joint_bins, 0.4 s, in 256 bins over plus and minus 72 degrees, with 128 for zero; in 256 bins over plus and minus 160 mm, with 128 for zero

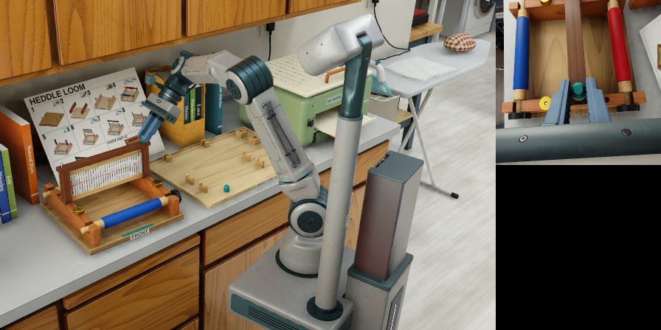R joints -26 25 -49 95 61 81 68, 587 53 207, 18 63 -75, 96 -28 0, 17. Torso joints 495. Base. Camera -545 1293 1017, 47 -75 -47, -83 -55 5

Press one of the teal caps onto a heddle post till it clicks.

128 128 128 129 128 127 127 0 128 128 128 128
